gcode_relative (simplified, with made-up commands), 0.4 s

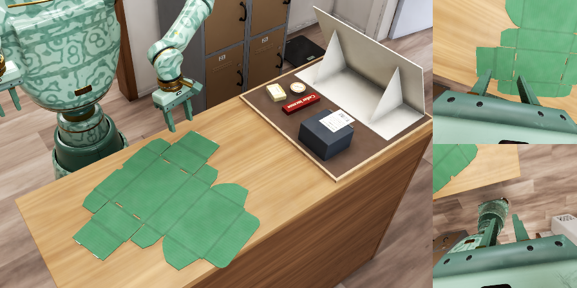R 331 -245 247, 0 0 -100, 0 -100 0, 32. L 543 144 151, 18 5 -98, 18 -98 -1, 55. Base. Camera 1378 -310 1052, -57 39 -72, 57 82 0

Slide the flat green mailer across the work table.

T1 G91 G1 X-0.5 Y0.5 Z-0.4 A0.1 B0.1 C0.0 S0.0
T2 G91 G1 X43.0 Y65.7 Z-65.1 A0.7 B-7.1 C6.1 S0.0
